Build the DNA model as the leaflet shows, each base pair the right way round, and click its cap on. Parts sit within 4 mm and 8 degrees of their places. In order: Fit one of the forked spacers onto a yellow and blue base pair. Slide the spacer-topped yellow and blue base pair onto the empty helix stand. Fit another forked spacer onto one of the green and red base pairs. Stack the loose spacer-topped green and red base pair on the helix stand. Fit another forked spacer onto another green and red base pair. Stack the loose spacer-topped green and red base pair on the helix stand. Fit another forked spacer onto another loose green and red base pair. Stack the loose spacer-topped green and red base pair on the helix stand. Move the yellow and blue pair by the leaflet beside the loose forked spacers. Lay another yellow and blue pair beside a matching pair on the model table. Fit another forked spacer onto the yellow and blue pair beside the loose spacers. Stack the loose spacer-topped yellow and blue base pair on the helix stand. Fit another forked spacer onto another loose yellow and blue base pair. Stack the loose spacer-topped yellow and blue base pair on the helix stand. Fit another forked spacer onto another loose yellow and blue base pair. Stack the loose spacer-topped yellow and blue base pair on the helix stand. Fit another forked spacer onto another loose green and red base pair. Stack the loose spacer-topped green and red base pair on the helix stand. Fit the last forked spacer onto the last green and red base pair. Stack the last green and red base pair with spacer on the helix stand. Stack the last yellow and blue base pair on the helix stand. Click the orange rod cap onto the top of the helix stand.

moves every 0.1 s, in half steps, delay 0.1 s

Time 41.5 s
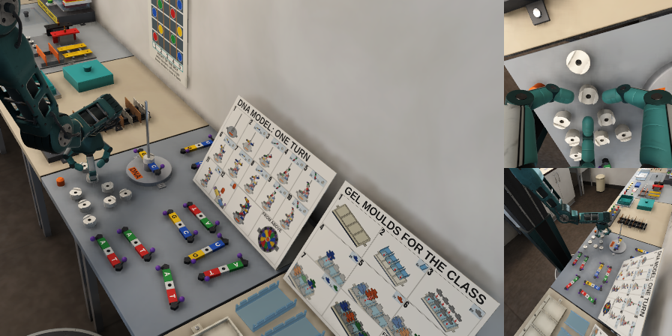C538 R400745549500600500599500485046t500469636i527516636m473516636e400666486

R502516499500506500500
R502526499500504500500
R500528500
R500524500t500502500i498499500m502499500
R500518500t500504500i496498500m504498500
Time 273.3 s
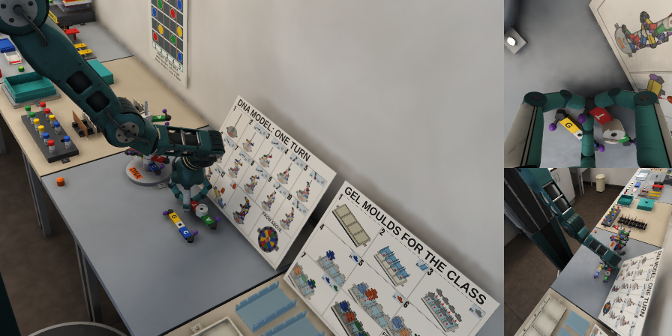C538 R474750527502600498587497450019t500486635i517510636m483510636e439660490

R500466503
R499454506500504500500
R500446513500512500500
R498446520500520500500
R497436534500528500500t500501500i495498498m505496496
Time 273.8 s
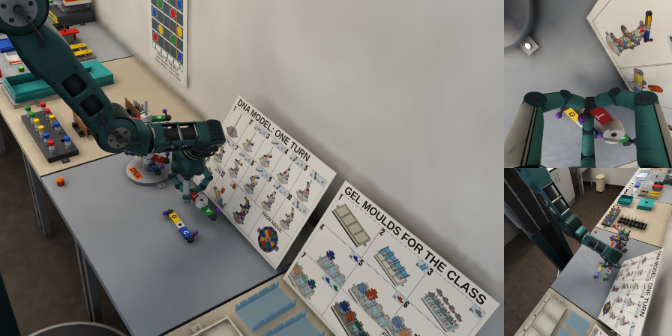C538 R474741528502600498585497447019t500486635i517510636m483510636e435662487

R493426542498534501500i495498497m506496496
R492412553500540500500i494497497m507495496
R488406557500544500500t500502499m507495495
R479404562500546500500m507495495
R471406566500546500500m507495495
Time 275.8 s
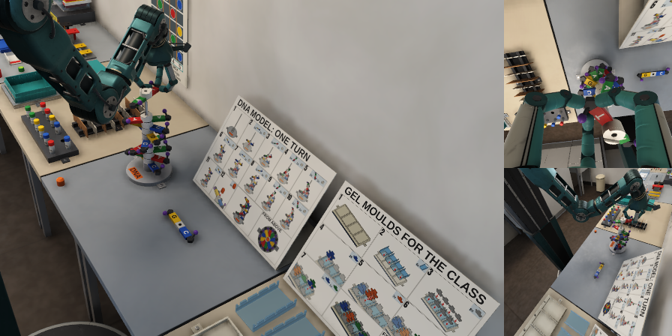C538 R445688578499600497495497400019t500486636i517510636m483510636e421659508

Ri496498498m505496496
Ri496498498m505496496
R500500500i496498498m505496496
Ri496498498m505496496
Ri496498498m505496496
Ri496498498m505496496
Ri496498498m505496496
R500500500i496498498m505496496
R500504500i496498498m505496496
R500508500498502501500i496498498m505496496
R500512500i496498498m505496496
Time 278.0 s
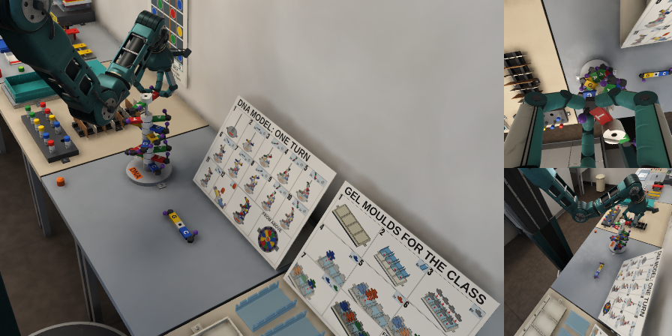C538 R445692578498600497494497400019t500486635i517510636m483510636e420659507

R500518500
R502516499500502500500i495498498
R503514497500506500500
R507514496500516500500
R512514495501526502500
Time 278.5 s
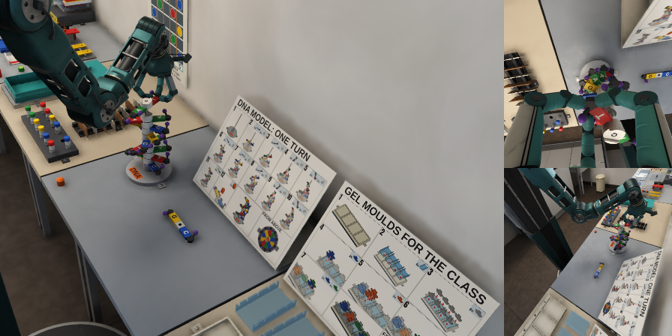C538 R446696578498600497492497400019t500486635i517510636m483510636e420660505

R512514493501526502500
R511514494502520499500
R505514496502512496500
R500512500i496498498m504498498
R498506501502500499500t500501500i499499499m501499499
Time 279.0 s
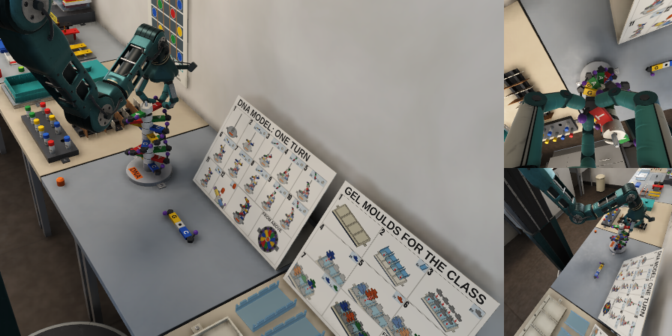C538 R448700576498600498474498403019t500486635i517510636m483510636e419662503

R500502500t500499500i501500500m499500500
Rt500498500i501501500m499501500
Rt500497500i502501500m498501500
Rt500497500i502501500m498501500
Rt500493500i505503500m495503500
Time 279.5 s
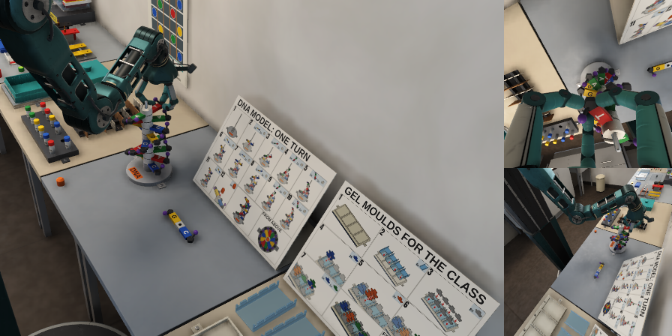C538 R448701576499600499474499403023t500484635i519511636m481511637e418662502

Rt500487502i509505501m491505500
Ri506504501m493504500
Rt500493501i503502500m497502500
hold
hold
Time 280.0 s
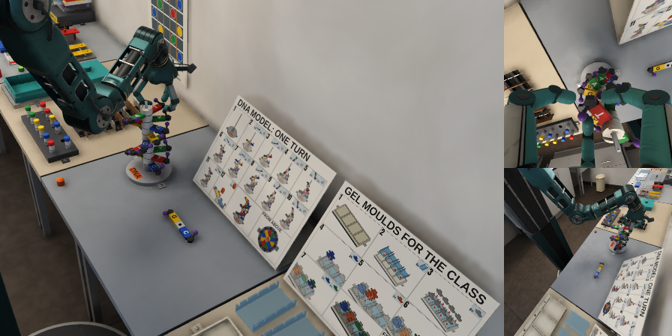C538 R448701576499600499474499403044t500471637i526515637m473515637e418662502

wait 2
R498498501500496500500t500498500i501501500m499500500
R495494504500490500500
R497482503t500499500
R498470501500496500500
R501466504
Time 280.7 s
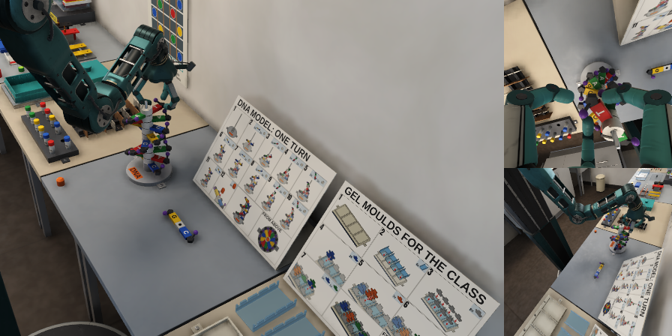C538 R447699577499600499478499402046t500469637i527516636m473516637e419662503

R506470511
R514480523
R521488529500498500500
R523490515500492500500
R524488491500486500500
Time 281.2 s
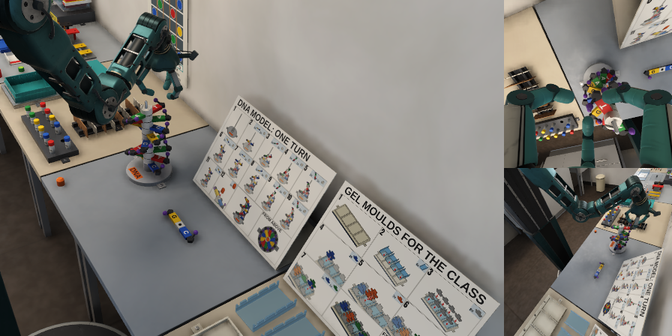C538 R450693581499600499479499402046t500469637i527516636m473516637e421658508

R524486460502476499500
R527488436503466500500
R528504415500458500500
R524522404500454500500
R518544402498454501500
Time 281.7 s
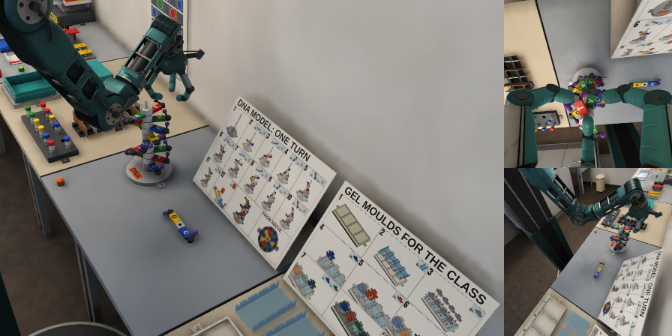C538 R457691570500600500503500400046t500469637i527516636m473516637e425660502

R515556405498454501500
R511566407500456500500
R508572410500458500500
R505578415500458500500
R504582421500460500500
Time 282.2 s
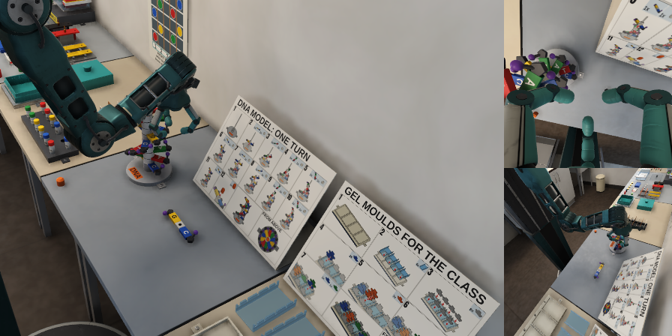C538 R460705545500600500542500409046t500469637i527516636m473516637e422667486

R504588427499462498500
R503592432499462498500
R502594436500462500500
R499594439500464500500
R498584447499468498500
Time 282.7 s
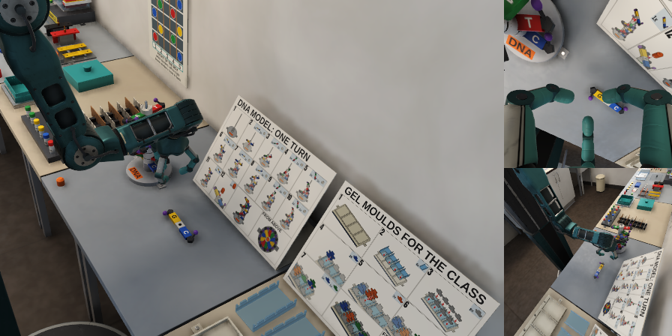C538 R461728526499600500571500429046t500469637i527516636m473516637e419669478

R498570460499474498500
R499550477500484500500
R500534487500492500500
R502516496
R500506500
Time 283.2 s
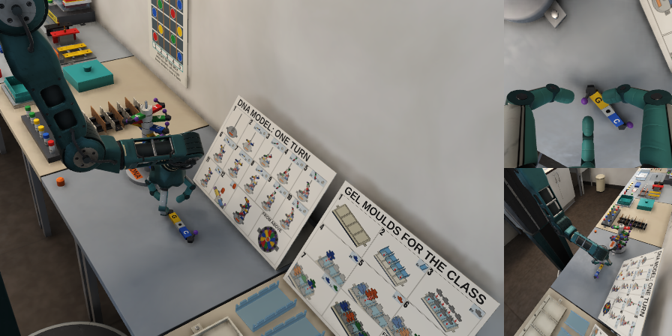C538 R461745517499600500583501444046t500469637i527516636m473516637e420669477

hold
hold
hold
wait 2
R502512499
R502524499
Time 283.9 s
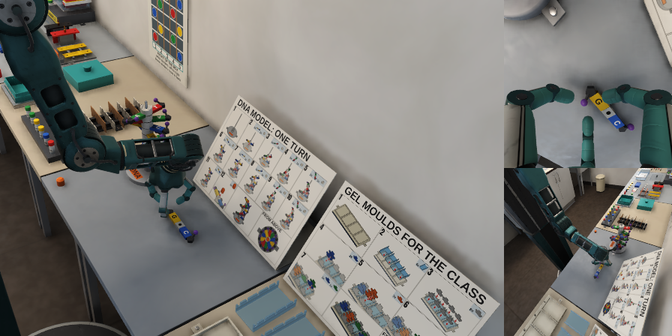C538 R461745517500600500583500444046t500469637i527516636m473516637e420669477

R502532499
R500532500t500501500i498499500m503498500
R500526500t500504500i496498500m505497500
R500520500t500504500
Rt500506500i496498500m505497500
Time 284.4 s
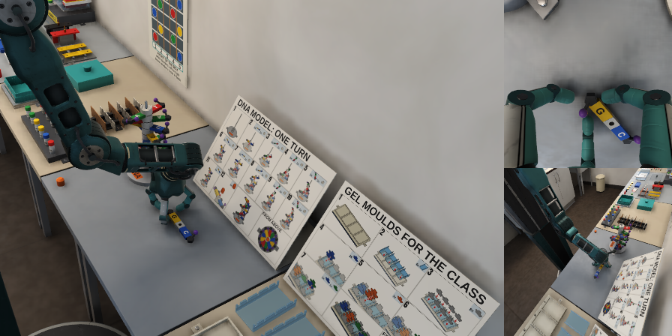C538 R461753517500600500583500444042t500470637i526515636m475514637e423668478

Ri496498500m505497500
Rt500504500i496498500m505497500
R500500500t500503500i496498500m505497500
Rt500503500i496498500m505497500
Rt500503500i496498500m505497500
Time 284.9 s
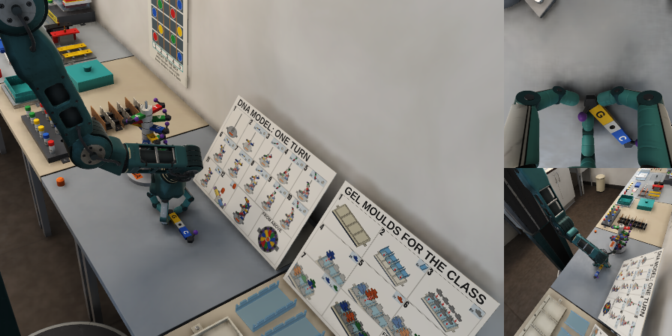C538 R461754517500600500583500444028t500477637i520512636m482510637e423668479

Rt500504500i501500500m500500499
Rt500504500
Rt500504500
Rt500504500
Rt500504500
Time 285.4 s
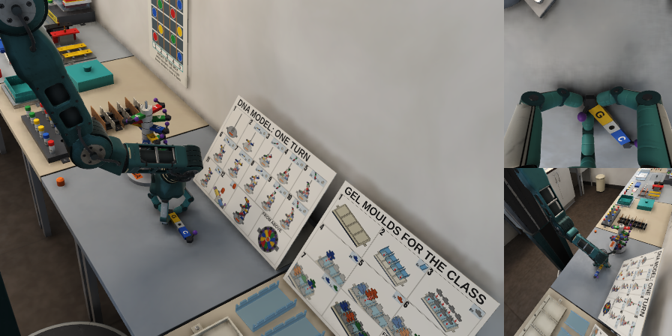C538 R461754517500600500583500444024t500483637i520512637m483510637e423668479

Rt500504500
Rt500504500
Rt500500499i497498499m503498499
Rt500500498i496497498m505497498
hold
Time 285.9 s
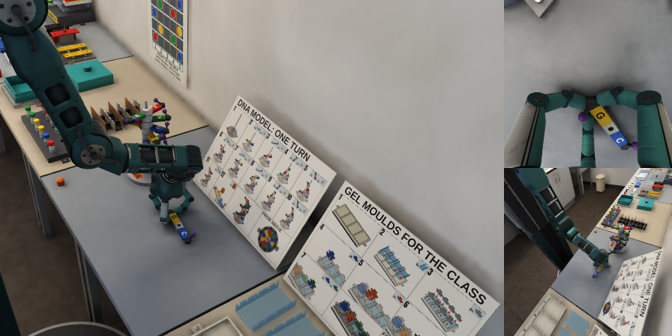C538 R461754517500600500583500444020t500487637i520512637m483510636e423668479

R501492502499500498500t500501498m504498497
R501486502497498497500t500502499i496498498m504498497
R501484502
R500484500496498498500
R500488500t500501499
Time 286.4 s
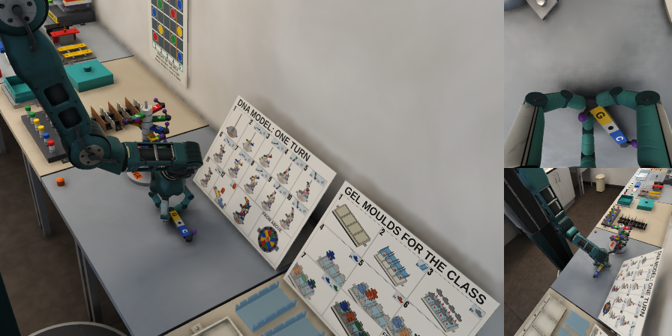C538 R461752517501600499584498445019t500487635i519511636m484509636e422668479

R500496500
hold
hold
R500492500
R500480500
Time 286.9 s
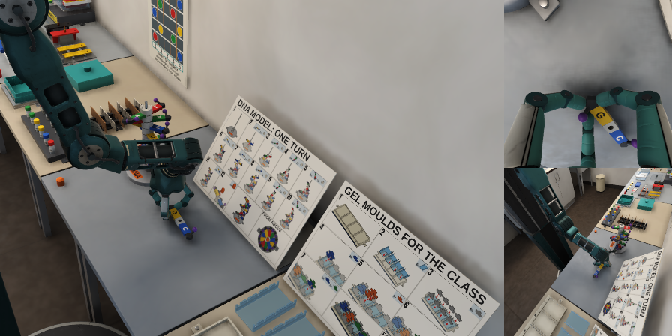C538 R461750517501600497584497446019t500487635i519511636m484509636e422668479

R500464503
R501450507500502500500
R501440520500506500500t500501500i495498497
R502436534500512500500
R506424547500516500500m505497496
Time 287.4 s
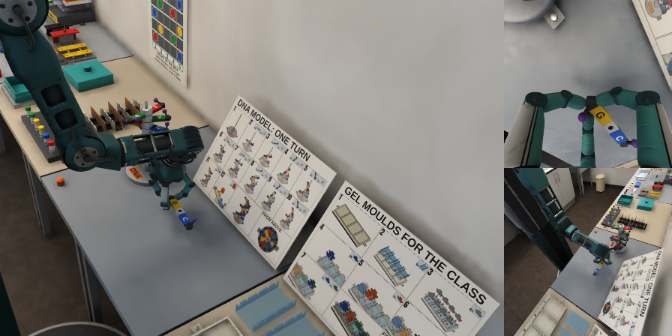C538 R461740519502600497583497444019t500487635i519511636m484509636e419669478

R506414557500520500500i495497497
R502408566500522500500i494497497m506496495
R499406571500524500500t500502499m507496495
R496408573501524502500i494497497
R491410577501524502500
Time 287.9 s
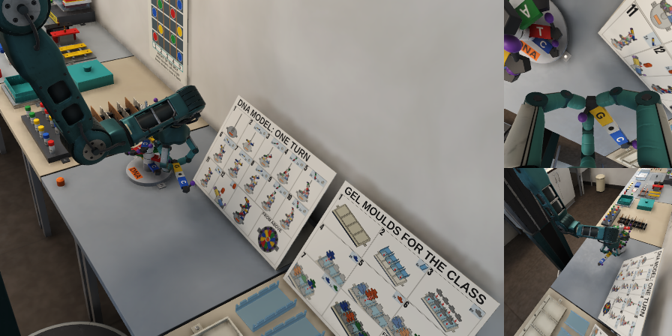C538 R462718534502600497571497430019t500487635i519511636m484509636e422667483

R484414581500524500500i493497496
R477418584500524500500
R468426586500522500500t500501500i494498497m505496496
R458432587500520500500t500499500i496498498m504497497
R447442586501520502500
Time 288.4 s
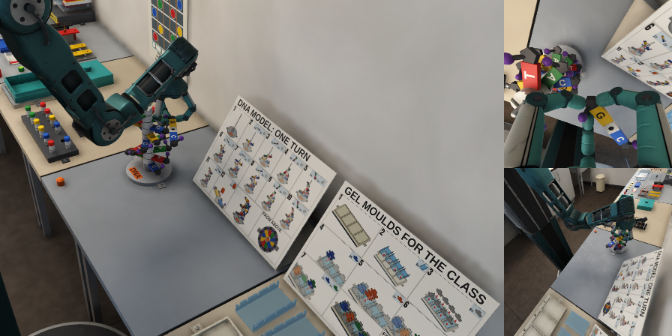C538 R457696555501600497555497417019t500487636i519511636m484509636e427663496

R440454581501520502500
R443470569500516500500t500501500i496498498
R449482558502512499500t500502499m504498498
R462492542502510499500
R475500529501508502500
